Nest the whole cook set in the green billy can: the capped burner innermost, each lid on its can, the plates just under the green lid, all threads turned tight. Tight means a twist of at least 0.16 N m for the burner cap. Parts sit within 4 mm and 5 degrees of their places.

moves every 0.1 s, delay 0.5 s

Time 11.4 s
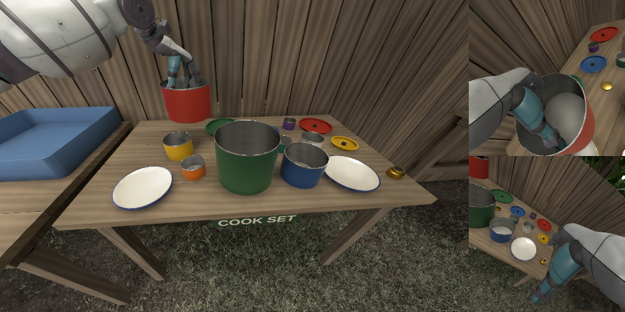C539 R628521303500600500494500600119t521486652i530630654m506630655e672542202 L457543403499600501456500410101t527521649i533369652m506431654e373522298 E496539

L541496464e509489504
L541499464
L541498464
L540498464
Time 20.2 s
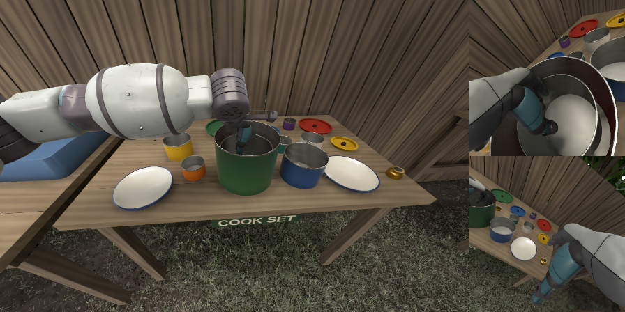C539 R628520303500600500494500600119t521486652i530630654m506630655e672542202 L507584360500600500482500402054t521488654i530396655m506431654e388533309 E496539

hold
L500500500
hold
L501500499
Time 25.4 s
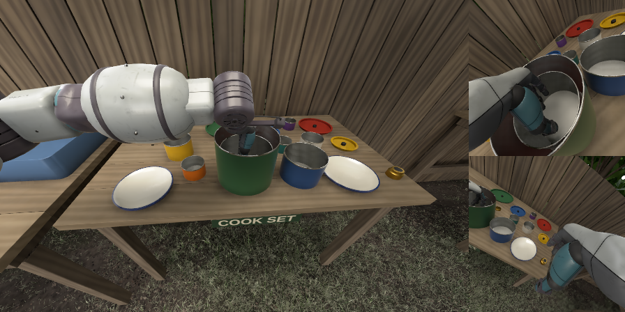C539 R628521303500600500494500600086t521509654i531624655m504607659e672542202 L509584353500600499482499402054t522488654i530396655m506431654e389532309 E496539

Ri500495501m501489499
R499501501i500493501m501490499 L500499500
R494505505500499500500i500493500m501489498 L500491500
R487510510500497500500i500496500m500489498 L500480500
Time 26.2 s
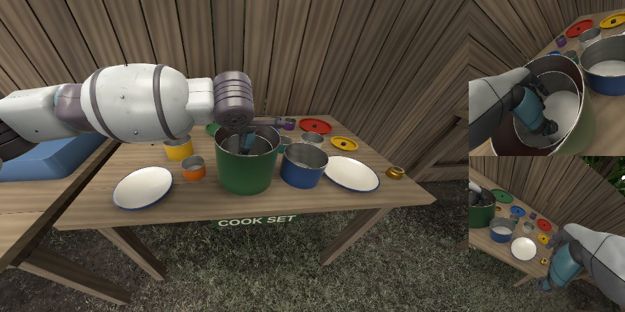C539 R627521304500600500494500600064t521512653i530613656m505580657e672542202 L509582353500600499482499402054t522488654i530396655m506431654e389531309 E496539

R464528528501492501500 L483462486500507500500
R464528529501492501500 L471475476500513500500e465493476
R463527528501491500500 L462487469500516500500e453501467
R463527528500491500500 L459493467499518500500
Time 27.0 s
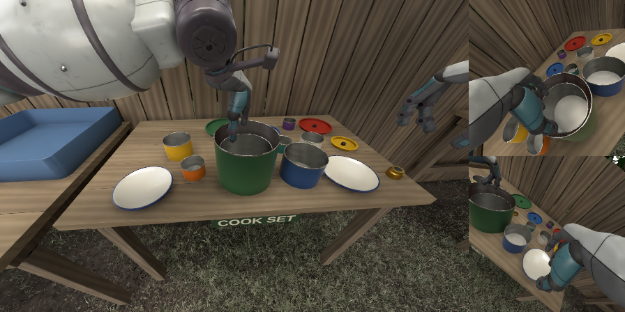C539 R600543325500600500472500596053t521512653i530604654m506568654e672536219 L498553344500600501466501406054t522488654i530396654m506431654e376518299 E496539

R464527529501491500500 L466497472499515499500
R465527528501491501500 L474498478498512500500
R468526527501492501500 L483500486498508500500
R473524524500494500500 L491501492499505500500
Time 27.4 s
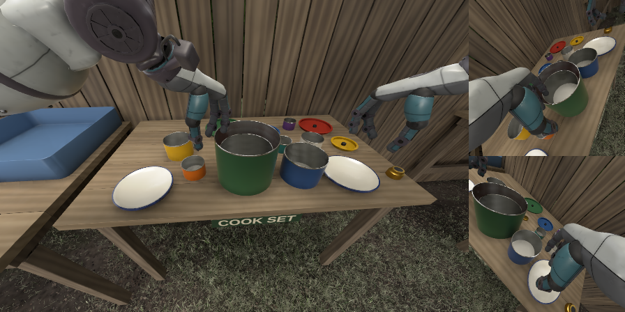C539 R584555338500600499460501592053t521512653i530604654m506568654e670533234 L480551330499600501442501418054t522488654i530396654m506431654e356524281 E496539

R481516517501496500500 L496501496499502500500
R488509510501497501500
R494504505
R497503503e498510505 Le500500500
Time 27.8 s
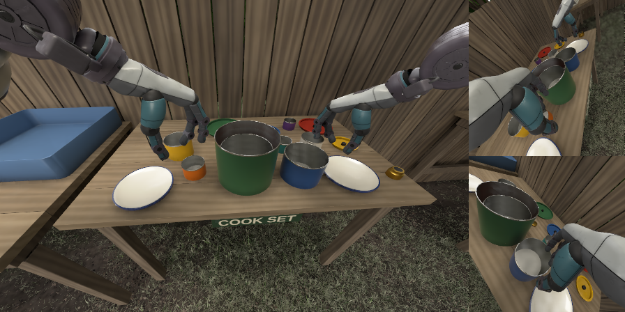C539 R569566350500600500449500586053t521512653i530604654m506568654e666532250 L469550320500600501429501430054t522488654i530396654m506431654e345527267 E496539

hold
hold
L499500500
hold
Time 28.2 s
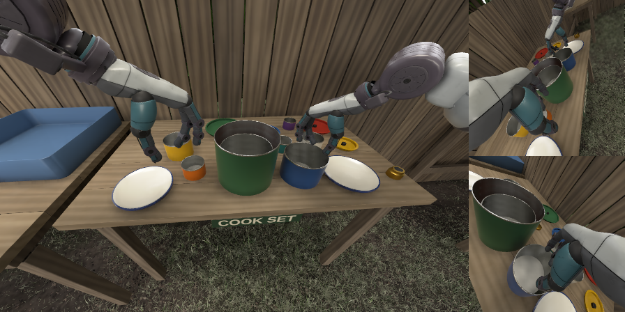C539 R563571355500600500444500583053t521512653i530604654m506568654e663531258 L468550319500600500428500431054t522488654i530396654m506431654e344528265 E496539

R499500500 L500500500
R500500500500499500500
hold
R500500500
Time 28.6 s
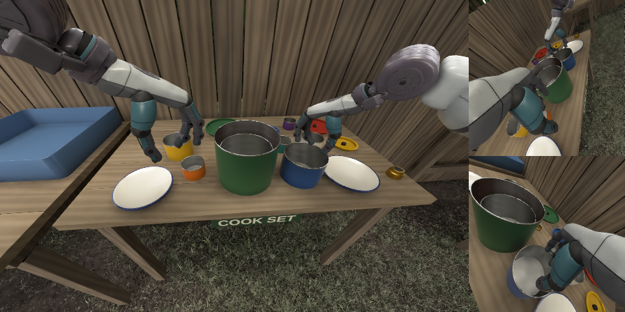C539 R563572356500600500445500583053t521512653i530604654m506568654e663534258 L468550319500600500428500431054t522488654i530396654m506431654e344528265 E496539

R499502500
R498510501500500499500
R498519503e500497501
R498527502
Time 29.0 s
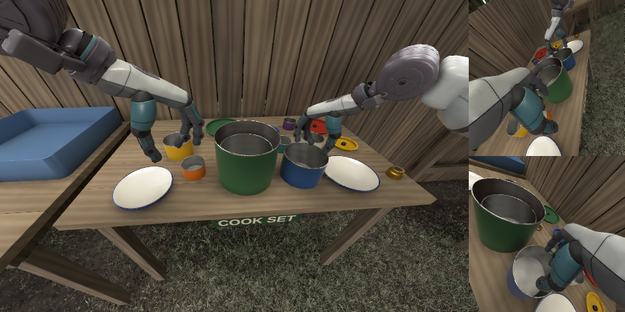C539 R563572356500600500444500583053t521512653i530604654m506568654e663534258 L468550319500600500428500431054t522488654i530396654m506431654e344528265 E496539

R499530501
R500525500
R500514500
R500506499
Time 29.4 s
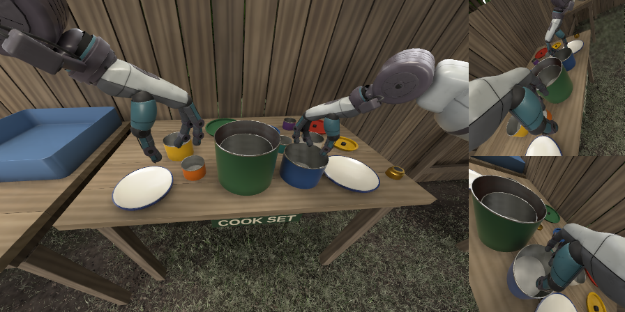C539 R562576356501600500444500583053t521512653i530604654m506568654e662534259 L468550319500600500428500431054t522488654i530396654m506431654e344528265 E496539

hold
hold
Rt500493500i500508500
Rt503495502i499505500
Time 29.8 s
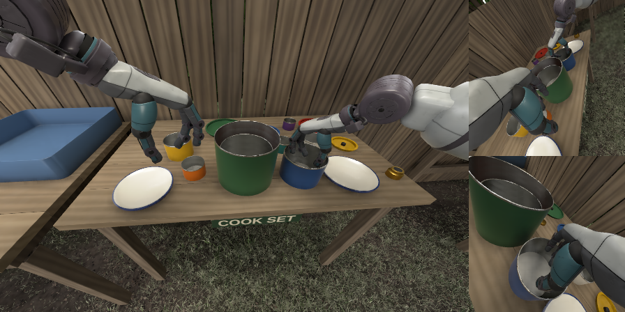C539 R562587357500600500444500583053t521512653i530604654m506568654e663535259 L468550319500600500428500431054t522488654i530396654m506431654e344528265 E496539

Rt504488501i501515499
Rt503487500i501515498
Rt501484498i501515498
Rt500482497i501515497
Rt499476494
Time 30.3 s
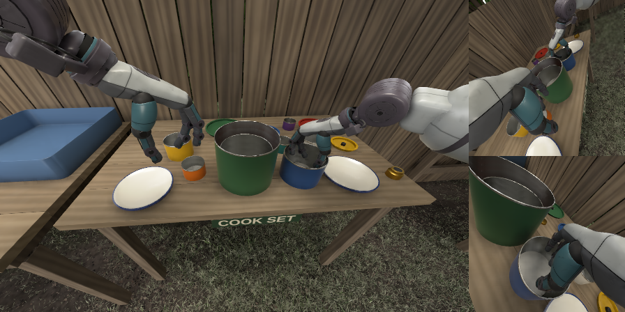C539 R562587357500600500444500583059t521509653i530608654m506568654e663535259 L468550319500600500428500431054t522488654i530396654m506431654e344528265 E496539

Rt499473492i502515496
Rt499470490
Ri501515496
Rt500471490i499515496
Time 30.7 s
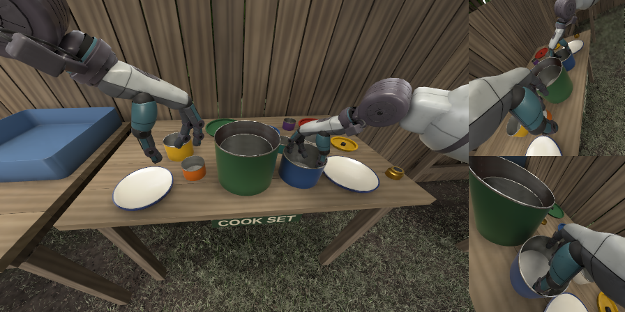C539 R562587357501600500444500583071t525501655i531617654m506568654e663535259 L468550319500600500428500431054t522488654i530396654m506431654e344528265 E496539

hold
R500499500
R500492501
R500481501
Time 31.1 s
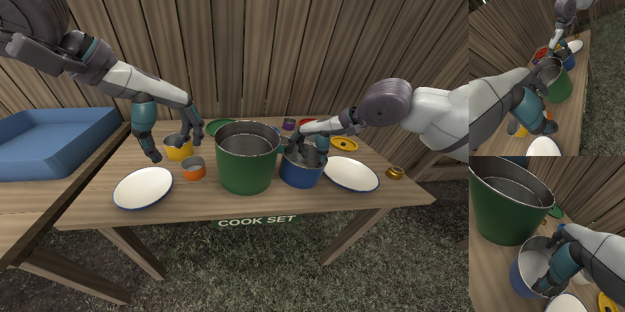C539 R562587357500600500444500583072t525499655i532615655m506568654e663535259 L468550319500600500428500431054t522488654i530396654m506431654e344528265 E496539

R500467500
R500456500500501500500
R500450500
R500448500
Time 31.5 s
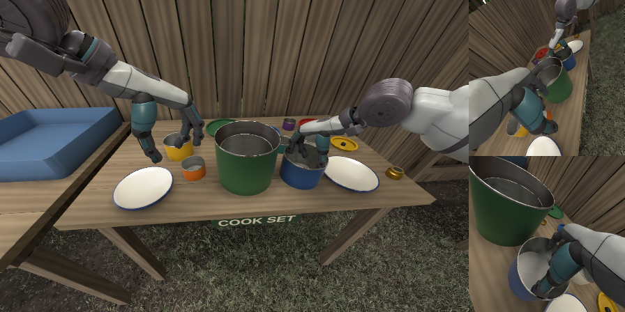C539 R562586357500600500444500583073t526496654i530611655m506568654e663535259 L468550319500600500428500431054t522488654i530396654m506431654e344528265 E496539

R499447501e495486508
R498447501e494485509
R491450500e491484514
R482455500e488483519
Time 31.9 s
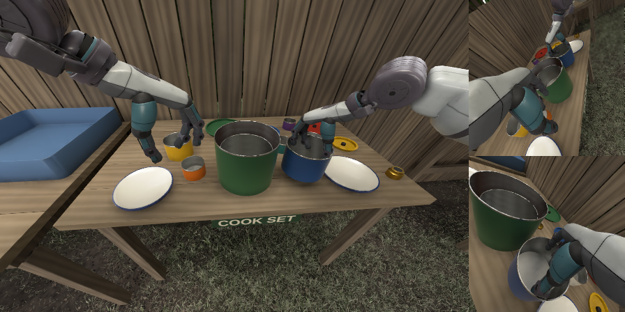C539 R562571357500600500445500583073t526496654i530611655m506568654e662530260 L468550319500600500428500431054t522488654i530396654m506431654e344528265 E496539

R467469499
R455484499
R448494500e476484533
R447498500e474487534
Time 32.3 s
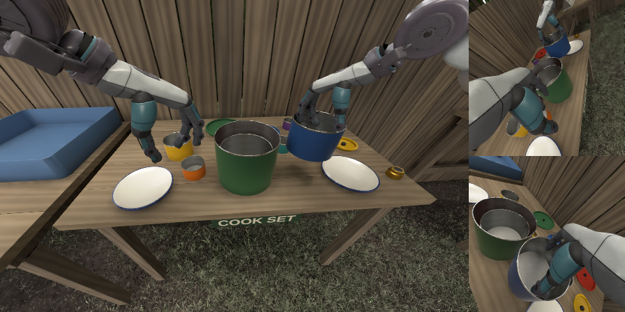C539 R561548357500600500445500583073t526496654i530610655m506568654e659522263 L468550319500600500428500431054t522488654i530396654m506431654e344528265 E496539

R448500499e473486532
R449499498e472485530
R453500498e473489528
R460501499e477492523
